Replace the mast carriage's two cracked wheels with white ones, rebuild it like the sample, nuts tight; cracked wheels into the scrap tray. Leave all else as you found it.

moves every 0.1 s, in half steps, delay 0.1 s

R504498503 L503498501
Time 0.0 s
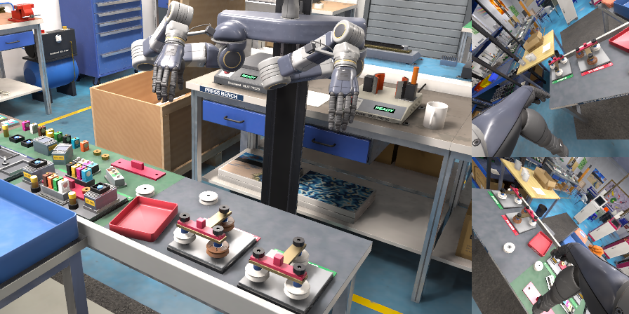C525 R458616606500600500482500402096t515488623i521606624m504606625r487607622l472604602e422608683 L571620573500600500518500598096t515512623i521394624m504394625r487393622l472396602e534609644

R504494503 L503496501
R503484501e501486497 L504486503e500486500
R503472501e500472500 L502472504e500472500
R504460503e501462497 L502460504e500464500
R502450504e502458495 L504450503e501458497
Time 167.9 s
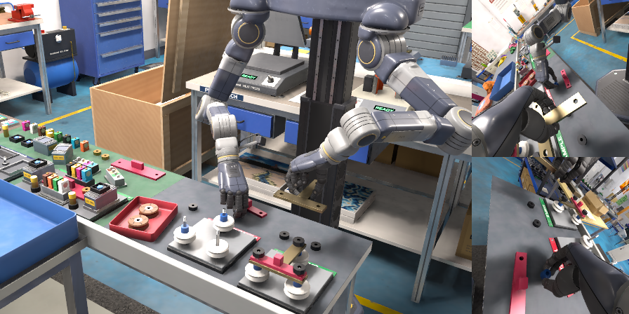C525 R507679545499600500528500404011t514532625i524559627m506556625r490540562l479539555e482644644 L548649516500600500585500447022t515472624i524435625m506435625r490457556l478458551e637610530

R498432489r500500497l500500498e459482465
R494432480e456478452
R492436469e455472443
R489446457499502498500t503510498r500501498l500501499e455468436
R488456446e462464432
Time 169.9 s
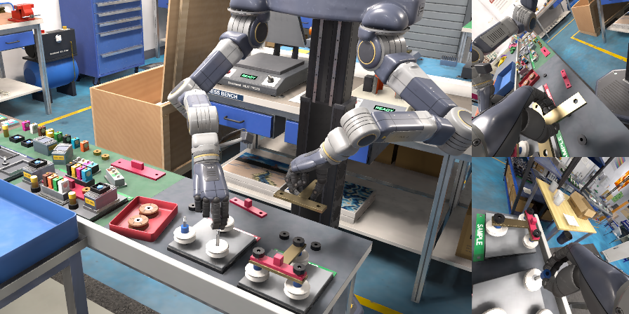C525 R495657494500600500524500403010t515532625i524559626m506555625r490543556l478542551e469616594 L548649516500600500585500447022t515472624i524435625m506435625r490457556l478458551e637610530

R498502501
R497506499
R498508501
R499508503
R499508503
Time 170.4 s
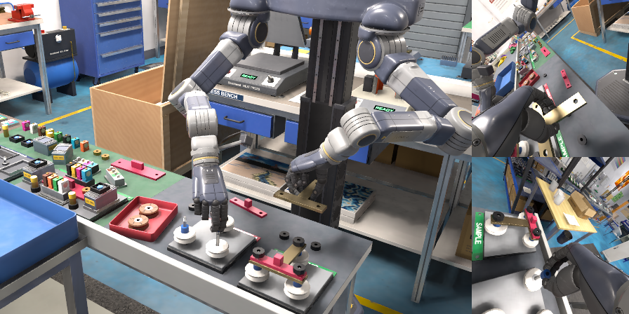C525 R494659493500600500524500403011t515532625i524559626m506556625r490543556l478542551e469616594 L548649516500600500585500447022t515472624i524435625m506435625r490457556l478458551e637610530

R499510503
R499510503
R499510503
R499508503
R499508503
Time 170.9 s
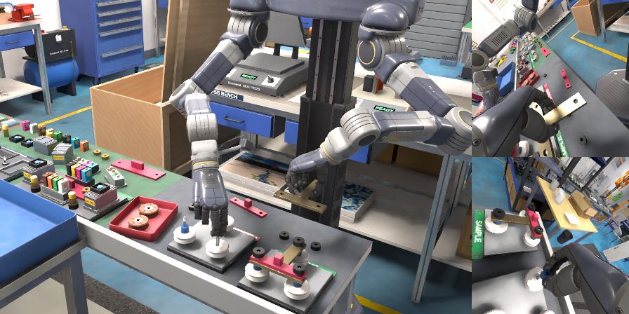C525 R494662493500600500524500403011t515532625i524559626m506556625r490543556l478542551e470617594 L548649516500600500585500447022t515472624i524435625m506435625r490457556l478458551e637610530

R499510503
R499508503
R499508503
R499508503
R499508503
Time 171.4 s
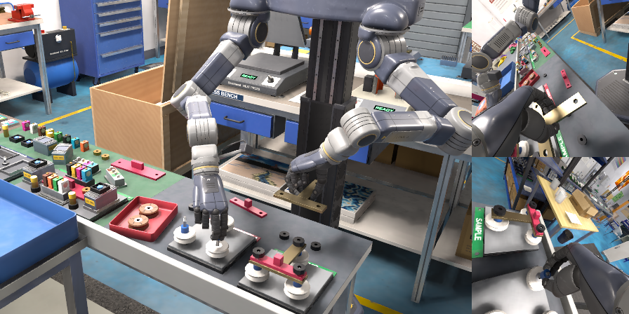C525 R494664493500600500524500403011t515532625i524558626m506555625r490543556l478542551e471618594 L548649516500600500585500447022t515472624i524435625m506435625r490457556l478458551e637610530

R499508503
R499510503
R499510503
R499508503
R499508503
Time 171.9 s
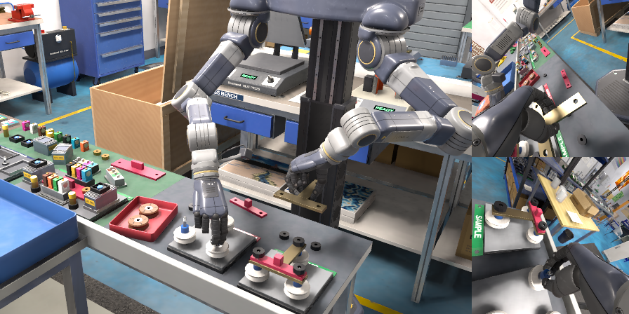C525 R494668493500600500524500403011t515532625i524558626m506555625r490543556l478542551e471619595 L548649516500600500585500447022t515472624i524435625m506435625r490457556l478458551e637610530

R499508503
R499508503m501500500
hold
R499500503
hold
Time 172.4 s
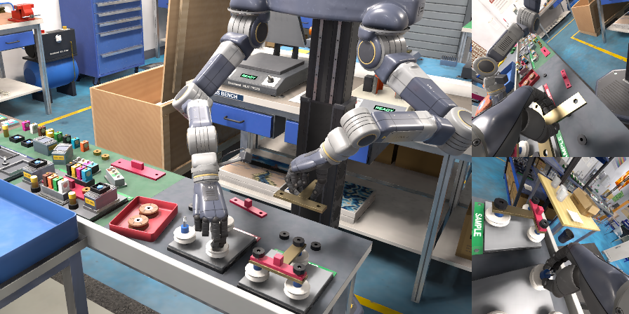C525 R494669493500600500524500403011t515532625i524558626m507556625r490543556l478542551e472620595 L548649516500600500585500447022t515472624i524435625m506435625r490457556l478458551e637610530

hold
Rt501505499i499496499
Rt499500500i500499500
Rt500498500i500502500m500502500
Rt500497500i500503500m500503500
Rt500497500i500504500m500505500
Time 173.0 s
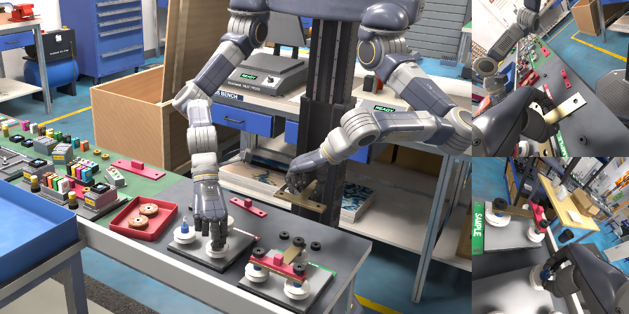C525 R494669493500600500524500403016t514529625i524561627m507558625r490543556l478542551e472620595 L548649516500600500585500447022t515472624i524435625m506435625r490457556l478458551e637610530

Rt501493499i499509499m500510500r500499502l500499501
Rt501496499m500510500r500498504l500500503
Rr500499503l500499503
Rt500501500i500502500r500499506l501498506
Rr500499505
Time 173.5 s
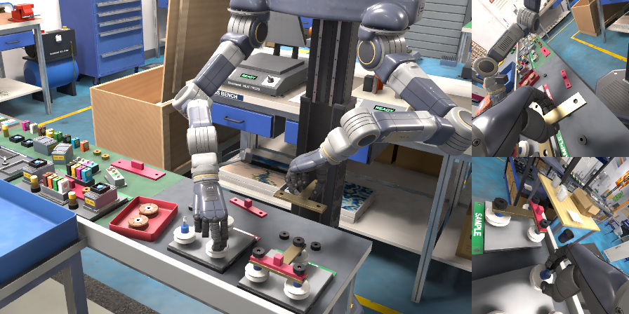C525 R494669493500600500524500403029t515525624i523569626m507568625r490541560l478541554e472620595 L548649516500600500585500447022t515472624i524435625m506435625r490457556l478458551e637610530

R499488503i500499500r500499505l500500503
R499470503r500500502l500500502
R498452504r500500502
R499442503e484478493
R501446509e483480496
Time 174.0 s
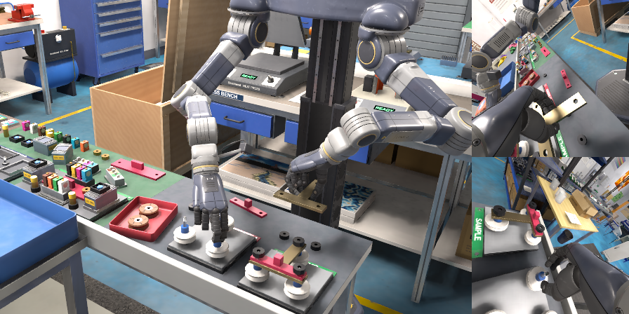C525 R494660493500600500524500403028t515525624i523568626m507569625r490540566l478540559e470617594 L548649516500600500585500447022t515472624i524435625m506435625r490457556l478458551e637610530

R506458520500496500500l501500501e487490506
R511472540500492500500e485506521
R519486564500486500500e482522539
R525500586502480499500e483534556
R528510598502474499500e487540565
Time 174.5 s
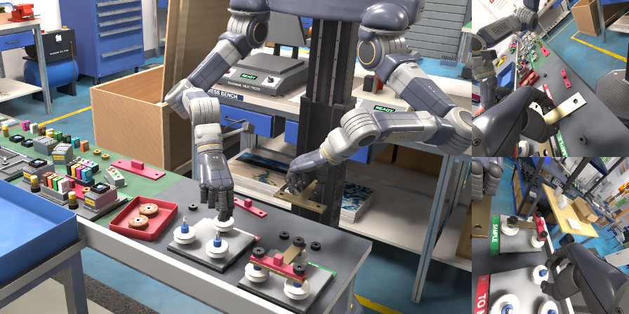C525 R498654506499600500533500406028t515526624i523568626m507569625r490540566l479540560e465620603 L548649516500600501585500447022t515472624i524435625m506435625r490457556l478458551e637610530

R532516603502472499500e493542571
R533518605500470500500e498540572
R533518605500468500500 L491498501
R533518605502468499500 L474500500
R532520603502470499500 L450502496
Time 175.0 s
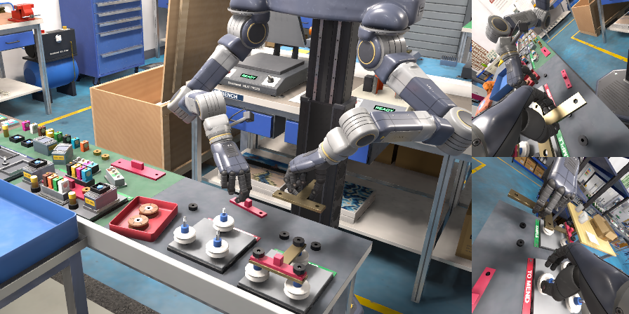C525 R508659537500600499560499420028t515526624i523568626m507569625r490540566l479540560e465632623 L544649516500600501585500447022t515472624i524435625m506435625r490457556l478458551e635610529

R530522600502472499500e519530571 L428504491
R525524588502476499500 L410506488
R521528574503482501500 L397506487e409486460
R518530555503488501500 L393506487e402482465
R512532535502492499500 L391506488e398484472
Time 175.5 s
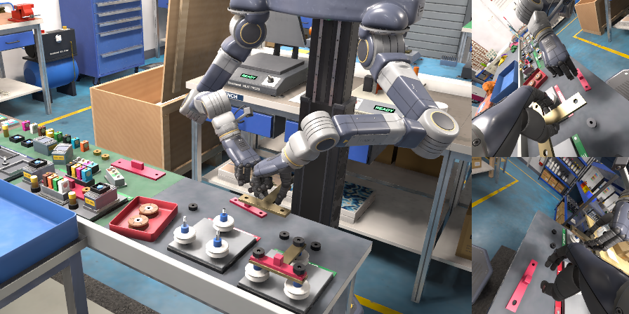C525 R514665556500600500573500431028t515526624i523568626m507569625r490540566l479540560e473639641 L521651512501600501584500446022t515472624i524435625m506435625r490457556l478458551e613607519

R507526519 L394508489e397486482
L400508487e398484491
R500502504 L412510487e407486499
L425514490e421490505
L446516494e439494508
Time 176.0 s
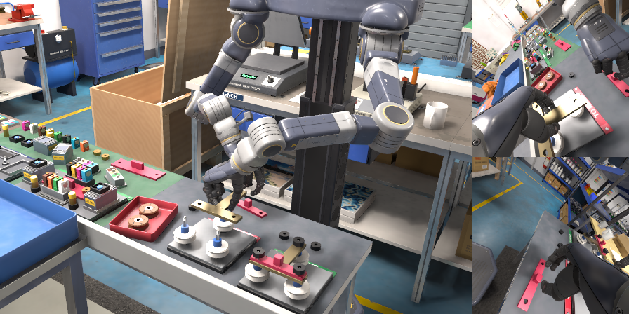C525 R514669558501600500574500433028t515526624i523568626m507569625r490540566l479540560e475641644 L494654509501600501584500446022t515472624i524435625m506435625r490457556l478458551e587603517

L467520497
L485516498
L496508500
hold
hold
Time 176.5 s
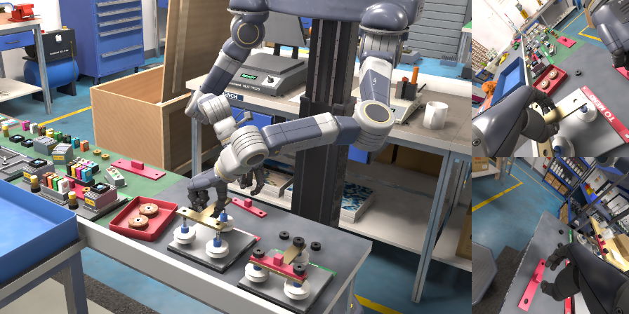C525 R514669558501600500574500433028t515526624i523568626m507569625r490540566l479540560e475641644 L489658508500600500585500447022t515472624i524435625m506435625r490457556l478458551e581603518

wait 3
Rt500496501i500506501m499496498
Rt500485502i498518502m498484486
Rt500472501i497529501m498477470
Rt500468498i493530497m500480459
Rt500475497i494520496m501492467
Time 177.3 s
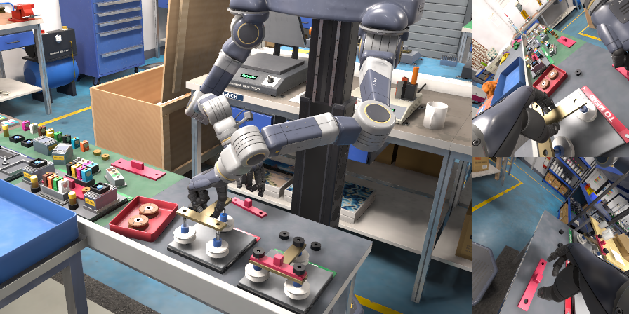C525 R514669558501600500574500433060t515496625i519599626m505544589r490540566l479540560e475641644 L489658508500600500585500447022t515472624i524435625m506435625r490457556l478458551e582604518

Ri495509497m501499480
Rm501500491
Rm500499495
Rt500504501i499496501
Rt500512501i499489501 L501502502
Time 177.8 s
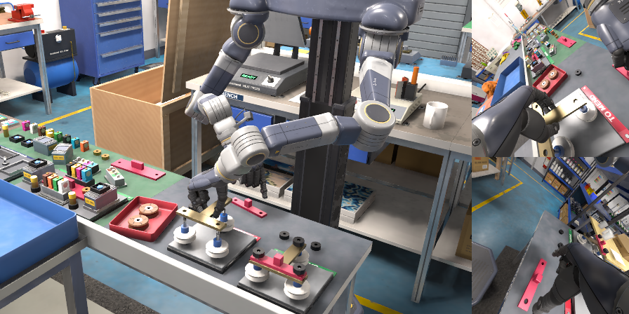C525 R514669558501600500574500433069t515490623i515603625m506544574r490540566l479540560e475641644 L489658508500600500585500447022t515472624i524435625m506435625r490457556l478458551e582604518

Rt500516501i500489501 L501506502
Rt500513500i500487500 L501508502
Rt500512500i500488500 L501508502
Rt500514500i500487500 L502508503
Rt500514500i500487500 L504508502
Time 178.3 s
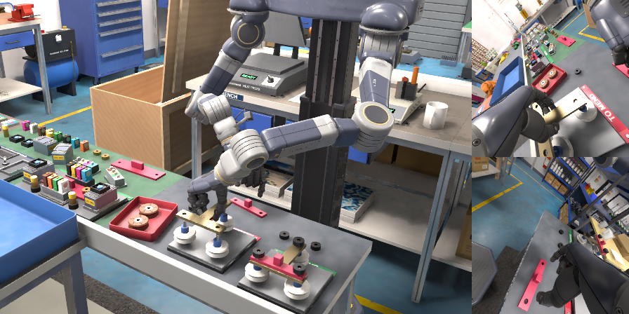C525 R514669558501600500574500433040t515509624i515584625m506544574r490540566l479540560e475641644 L489661508500600501585500447022t515472624i524435625m506435625r490457556l478458551e581605519

Rt500512500i500488500 L503508501
Rt500509500i500488500 L503508501
Rt500508500i500495500 L501508502
Rt500501500i500495500 L501508502
Rt500503500 L501508502
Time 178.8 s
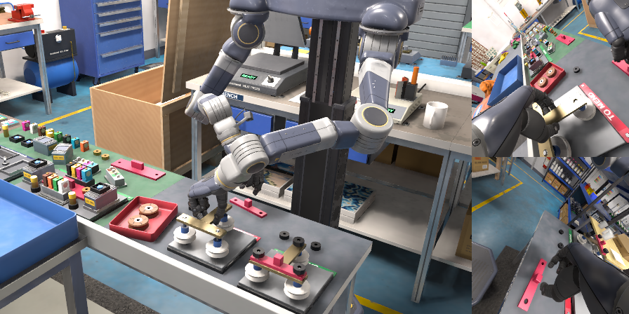C525 R514669558501600500574500433019t515524624i515571625m506543574r490540566l479540560e475641644 L489663508500600500585500447022t515472624i524435625m506435625r490457556l478458551e581606519

Ri500496499 L501508502
Rt501511498i501488498m500500498r500500498l500500498 L501508502
Rt500503499i500496499m500500501r500499500l500499500 L501508502
Rt501510498i501490498m500500499r500500498l500500499 L502508503
Rt499496501i499506501m500500502r500500501l500500501 L502508503
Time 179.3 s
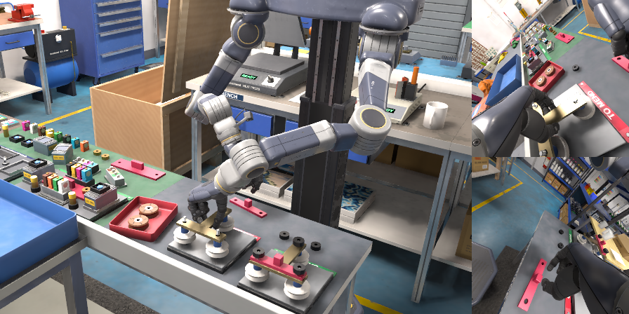C525 R514669558501600500574500433006t516531623i516561624m506543573r490540565l479539559e475641644 L489667508500600500585500447022t515472624i524435625m506435625r490457556l478458551e580607520

Rm500500501
hold
hold
hold
hold
R501514502 Lt501483495i498509497m500509496
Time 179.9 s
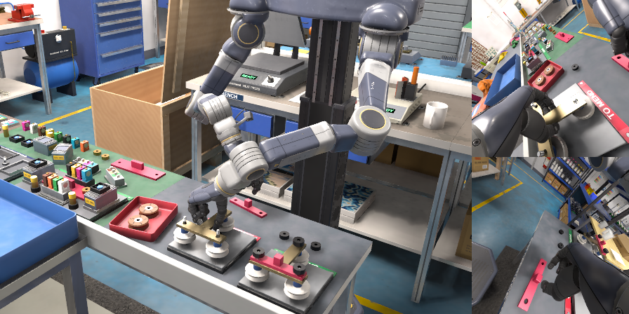C525 R514669558501600500574500433015t515526624i515568625m506543575r490540566l479539559e475641644 L489667508500600500585500447022t515472624i524435625m506435625r490457556l478458551e580608520

R498530501498502501500 Lt500494499i499503499m500503499
R498538501 Lt500501500i500499500m500499500
R499540503500502500500 Lt500502500i501498500m500498500
R499534503 Lt500503500i501497500m500497500
R501524502 L501496502t500504500i500496500m500496500
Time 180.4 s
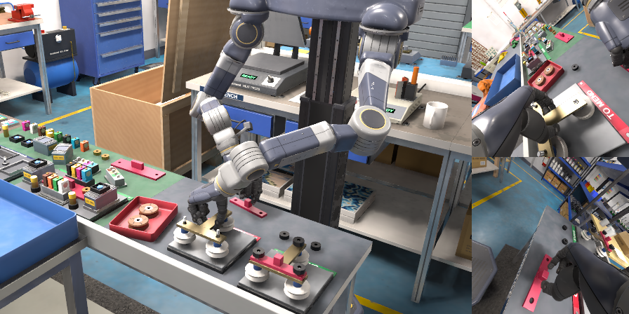C525 R514678558500600500573500432015t515526624i515568625m506543575r490540566l479539559e479642648 L489667508500600500585500447027t515475625i524432625m506432625r490457556l478458551e580608520

R503512501 L501480502t500504500i500496500m500496500r500502504l500502504
L504464502r500501504l500501503
L511456503500496500500r500502507l501502506e518482487
L520458506500492500500e533484484
L539474513500486500500r500500504l500500503
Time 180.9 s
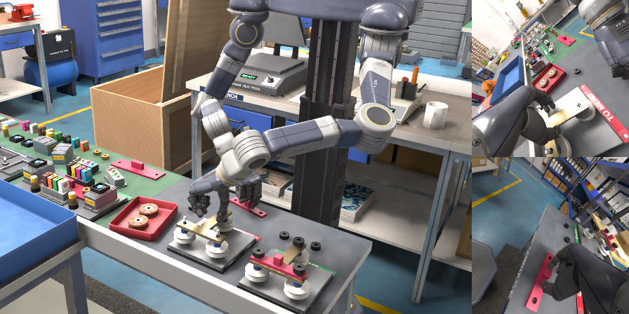C525 R514680558500600500573500432015t515526624i515568625m506543575r490540566l479539559e479643648 L491659509500600500586500449035t514478625i524429625m506428625r490459562l479461556e585604518

L558492518500480500500t501500500r500500502l500500502
L578510522500470500500r500500502l500500502
L590526526500460500500
L594534529500456500500r500500502e615536532
L592536530500456500500e608534543
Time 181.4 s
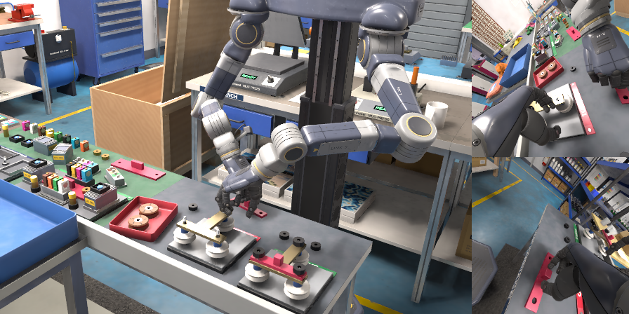C525 R514680558500600500573500432015t515526624i515568625m506543575r490540566l479539559e479643648 L515663515500600500598500482035t515478625i524429625m506428625r490459566l478461559e613612521

R499500503 L587538530502458499500e599536556
L582536529502462499500e584534563
L572532524500470500500
L559528519500476500500
L545526514500484500500
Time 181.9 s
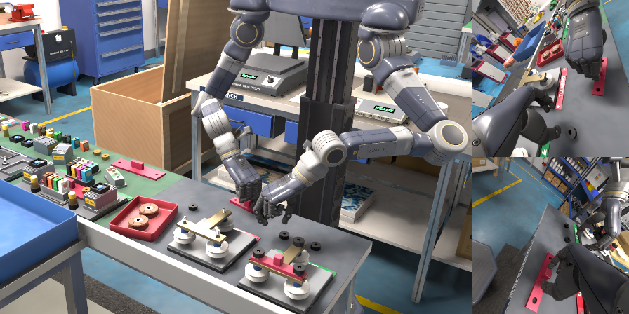C525 R514680558500600500573500432015t515526624i515568625m506543575r490540566l479539559e479642648 L535673521499600500599501512035t515478625i524429625m506428625r490459566l478461559e636622538

L531522511501490497500
L516512507
L504504502
L500500500500500500500
hold
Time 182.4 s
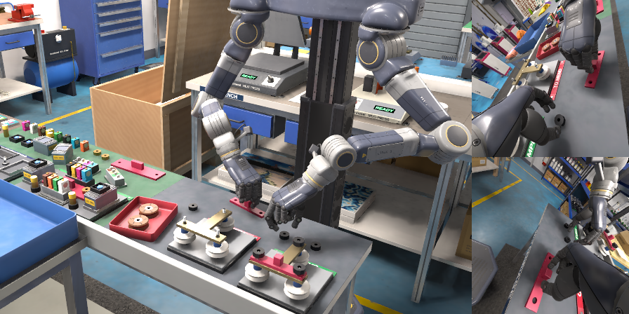C525 R514680558500600500573500432015t515526624i515568625m506543575r490540566l479539559e479642648 L537675522500600500599500516035t515478625i524429625m506428625r490459566l478461559e639623543

Rt500505500i500497500 L501500502
Ri500496500 L502514503
Rt500505500 L504530502
Rt500504500i500496500 L503534501
Rt500504500i500496500 L501528502
Rt500504500i500496500 L499516503
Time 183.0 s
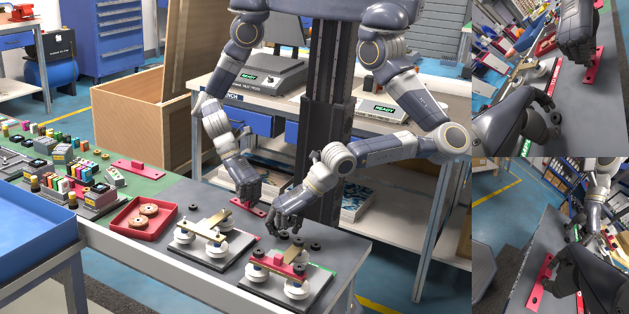C525 R514680558500600500573500432007t515532624i515563625m506543574r490540566l479539559e479642648 L538681522500600501599500516035t515478625i524429625m506428625r490459566l478461559e638625545

Rt500501500i500499500
Rt501507498i501493498m500500499r500500499l500500499
Rt501513495i502487495m500500497r500500497l500500497
Rt502517494i503484494l501500497
Rm500500497r500500497
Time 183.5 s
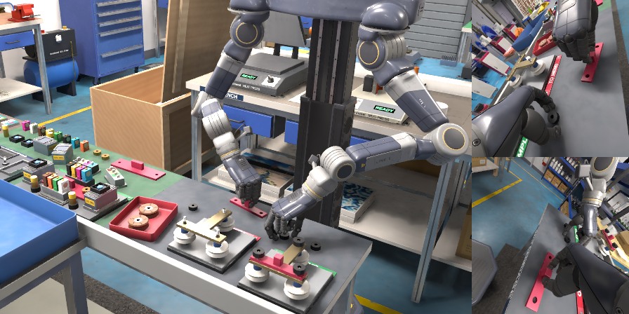C525 R514680558500600500573500432004t515534624i516561625m506543572r490540564l479539557e479642648 L538683522500600501599500515035t515478625i524429625m506428625r490459566l478461559e638625545

Ri503484495m500500497r500500497l501501498
R501496502m500500497l500500498
R501480502m500500497r500500497l500500498
R500462500t502517494m500500497r500500497l500500498
R498444497
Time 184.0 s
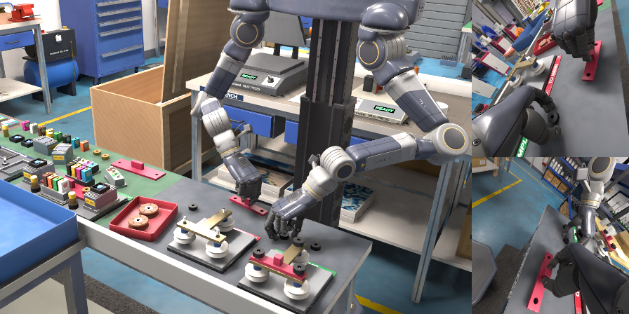C525 R514676558500600500573500432004t515534624i517561625m506544568r490540560l479540554e478642647 L538683522500600501599500515035t515478625i524429625m506428625r490459566l478461559e638625545

R495430492m500500497r500501497l500501498
R488428481
R485434472500498500500m500500497l500501498
R480446461500496500500
R474456450500494500500m500501498r499501499l500501499
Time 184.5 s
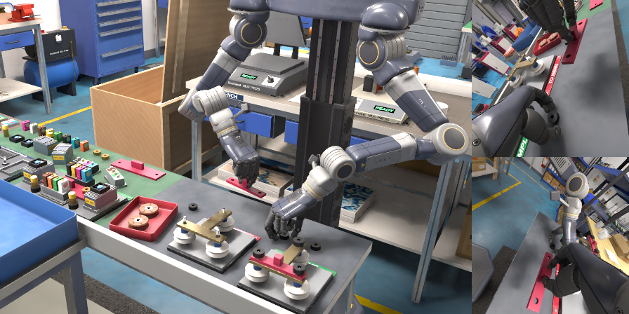C525 R510659551500600500574500433004t515534624i517561625m506544564r490541557l478541551e468636634 L538683522500600500599500515035t515478625i524429625m506428625r490459566l478461559e638625545

R467468440500494500500
R464476431500494500500e464454435
R459482420498492501500t503516495r500502499e470450429
R452484409497490499500e480448423
R450484406499490498500e492446420
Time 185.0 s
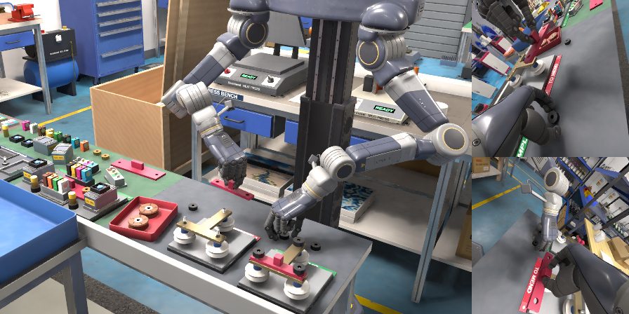C525 R500652530500600500579500439004t515534624i517561625m506545563r490543556l478542551e459623615 L538683522500600500599500516035t515478625i524429625m506428625r490459566l478461559e638626545

R450484406498490501500e503444418
R454488411498490501500e511444420 L501500502
R456492419498492501500e519446424
R462502432498494501500e525452435
R470512445498496501500
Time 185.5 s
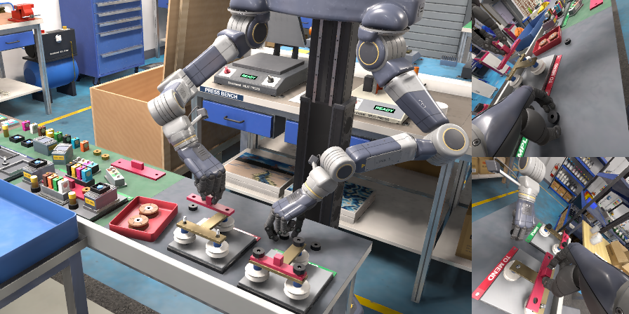C525 R487650506500600500584500446004t515534624i517561625m506545563r490543556l478542551e463608593 L538683522500600501599500515035t515478625i524429625m506428625r490459566l478461559e638625545

R479520466
R488522484
R495516496500500500500
hold
hold
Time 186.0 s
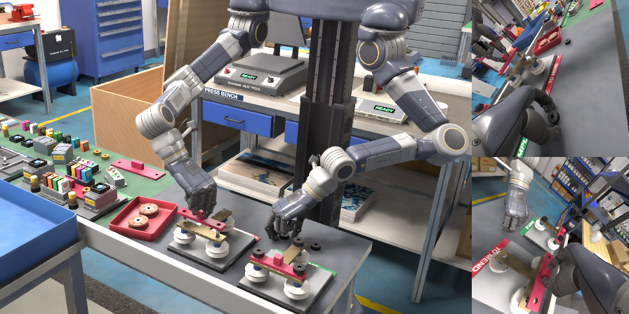C525 R484655500500600500585500447004t515534624i517561625m506545563r490543556l478542551e467605587 L538683522500600501599500515035t515478625i524429625m506428625r490459566l478461559e638625545

hold
hold
R499502503500504500500
R498506501500508500500
R498508501
R499508503
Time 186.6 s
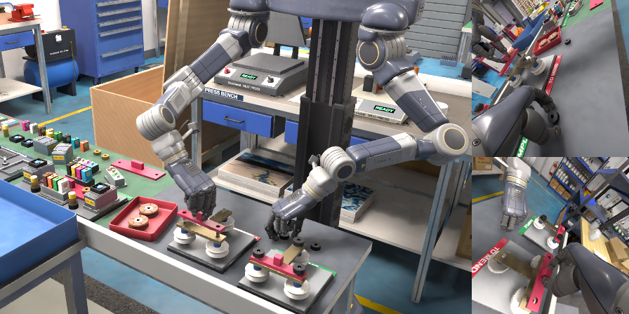C525 R484656500500600500583500444004t515534624i517561625m506545563r490543556l478542551e467606588 L538683522500600501599500515035t515478625i524429625m506428625r490459566l478461559e638625545

R501506502
R501506502
R500508504
R500508504
R499506503
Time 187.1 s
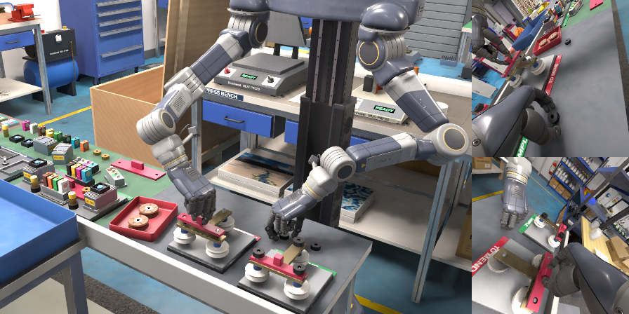C525 R484659500500600500583500444004t515534624i517561625m506545563r490543556l478542551e468607588 L538683522500600501599500515035t515478625i524429625m506428625r490459566l478461559e638625545

R501508502
R502508503
R500508504
hold
hold
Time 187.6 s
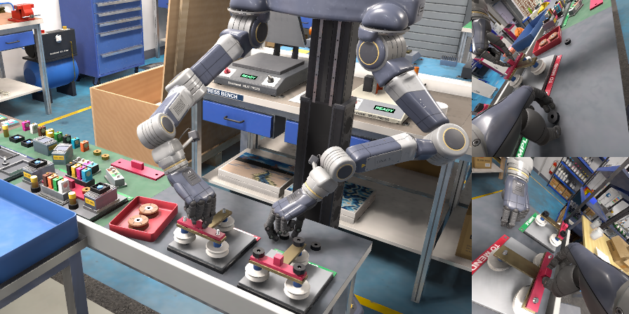C525 R484661500500600500583500444004t516534624i517561625m506545563r490543556l478542551e468607588 L538683522500600501599500515035t515478625i524429625m506428625r490459566l478461559e638625545

hold
Rt502508498i501492498 Lt500494500i500504500m500504500
Rt499500500i500499500
Rt500499500i500502500 Lm500504500
Rt500498500i500503500 Lt500495500i500504500m500504500
Rt500497500i500504500 Lt500496500i500504500m500504500
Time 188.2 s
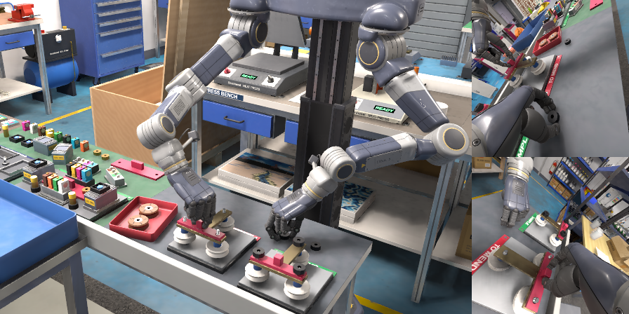C525 R484661500500600500583500444008t515532624i517563626m506545563r490543556l478542551e468607588 L538683522500600501599500515024t515472625i524433625m506433625r490459566l478461559e638625545

Rt500492500i499508500m500499503r500499502l500499501 Lt500495500i500504500m500504500
Rt500492500i499506500m500500506r500496503l500500503 Lt500500499i499499500m500504500
Rm500500506r500499505l500499503 Lm500504500
Rm500500506r500499504l501498506 Lt500495499i499502500m500501500
Rm500500505r500502505 Lt500489498i500505499m500502499r500500498l501500499
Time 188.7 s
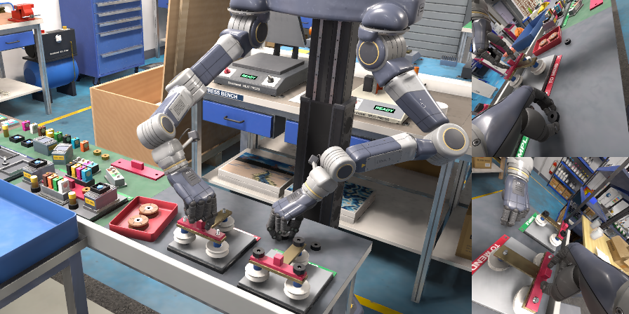C525 R484661500500600500583500444019t515524624i516570626m506544569r490541559l478541554e468607588 L538683522500600501599500515021t515472624i523434625m506437625r490459566l478461559e638625545

Rm500499504r500499505l500500503 Lr500500497l501500497
Rm500500502r500499504l500500502 Lt500492498
R500488504m500500502r500499503 Lt501492498i499505499m499504498r500500497
R500468504 Lt501490498r500500497l501500498
R500456507500502500500l501500501 L499488503t501490497i499506499l501499498
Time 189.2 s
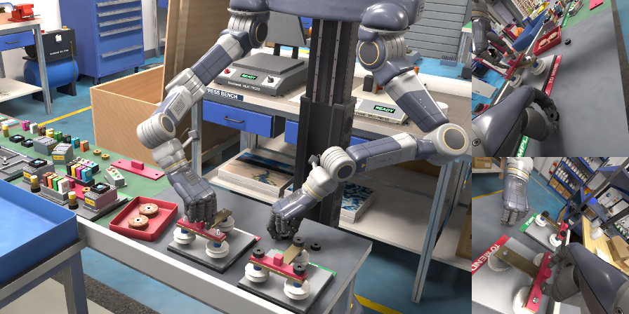C525 R484658500500600500583500444019t515523624i516570626m506544574r490540566l478539559e468607588 L538683522500600501599500515018t515469624i524435625m506437625r490459562l479461556e638625545

R499454513500504500500 L497470502498498501500r500500497l500499498
R494466532500508500500e469508534 L482452502498486501500t501490497i499506498m500504498l500500498
R490486556500516500500e458528562 L459440502500468500500r500499497l500500498
R485508578500526500500 L439436505502450499500t502489497l500499498
R482526596500534500500 L428440503499434498500i499507498m500505498r500499498l500499498
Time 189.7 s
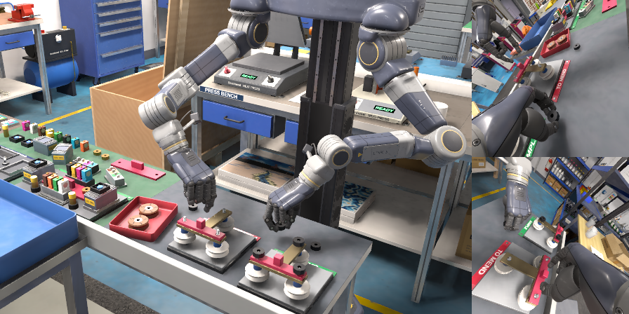C525 R482652511499600500575501433019t515523624i516570626m506544574r490540566l479540559e459612602 L530670522500600501593500537018t515469624i523435625m506437624r490459558l479460553e631630544

R483536605499538498500 L427448501499426498500t502487496r500499498e384536485
R485538604499538498500 L430454501500424500500t501486496i499508498l500499499e377516473
R486538598500538500500 L432460500498424501500e373496467
R487538596501536502500 L431466499497426499500r499499499e365480466
R485536590503534501500 L432472500500432500500e368470474
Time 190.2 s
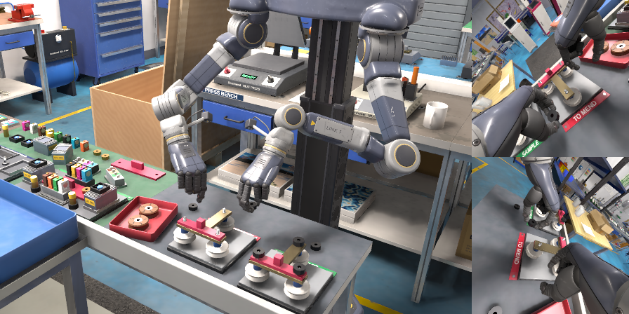C525 R478662536500600499549499413019t515523624i516570626m506544574r490540566l479540559e463632635 L512659522500600500552500585018t515468624i523435625m506437624r490458556l478458551e597633538

R488534578502528499500 L436482503498442501500e383468486
R492532566500520500500 L447496502498454501500
R494528551501514502500 L467512504500472500500
R497522533503508501500 L485518502500488500500
R500510514 L497512499
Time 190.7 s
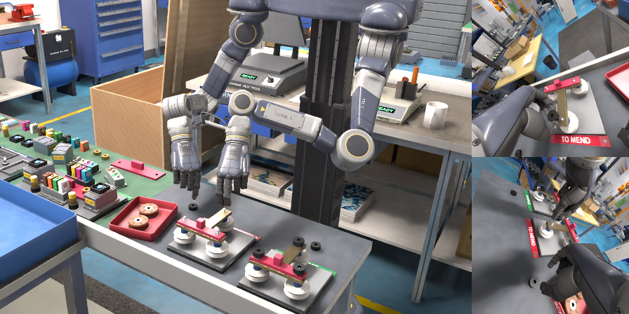C525 R475670554500600499529499404019t515523624i516570626m506544574r490540566l479540559e479642651 L498658522501600500512500599017t515468624i524435625m506437624r490457556l478458551e576628537

L502504499499500503500
R500500500501500502500 L503500501
hold
L502498503500500500500
hold
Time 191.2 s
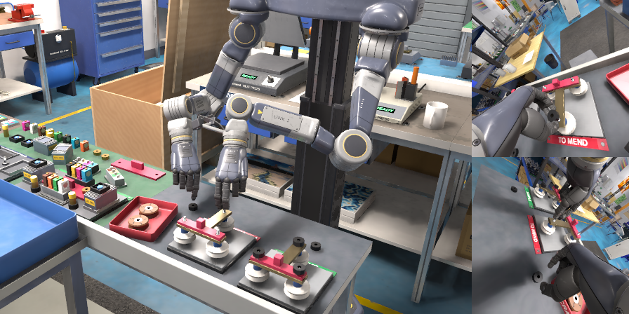C525 R474671555500600500528500404019t515523624i516570626m506544574r490540566l479540559e479642651 L498659522500600500511500599017t515468624i524435625m506437624r490457556l478458551e577628538

L503498501
R504498500
hold
hold
hold
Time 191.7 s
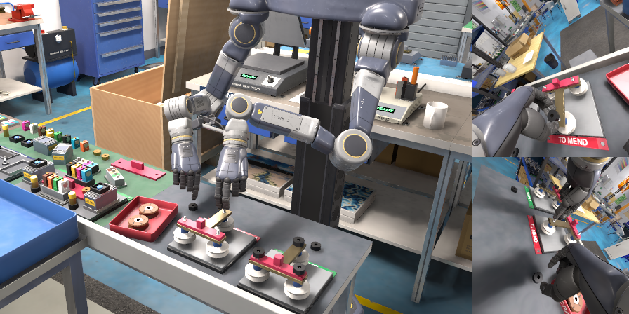C525 R475671554500600500528500404020t515523624i515571626m506544574r490540566l479540559e479642651 L498659522500600500511500599017t515468624i524435625m506437624r490457556l478458551e577628538

Ri499501500
Rt500494501i500508501m499500507
Rt499482502i502518502m498507527
Rt500471500i506528500m498533546
Rt500471497i506524498m499552542
Ri506518496m501554524
Rm503533506
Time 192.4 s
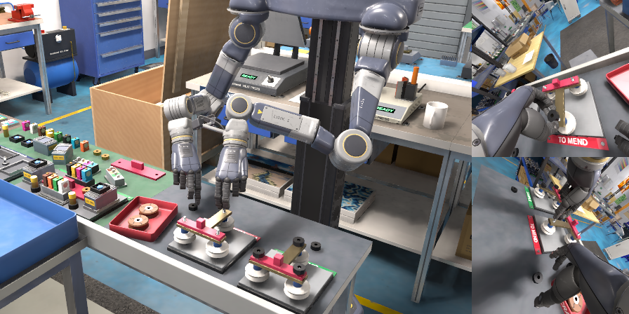C525 R475671554500600500528500404089t515492624i521601625m504590625r490540566l479540559e479642651 L498659522500600500511500599017t515468624i524435625m506437624r490457556l478458551e577628538

Rt500496499m502517500
Ri501501500
Rt500511502i501490502m500494500
Rt500518502i500483502m500488500 L502502503
Ri500486501m500488500 L502506503
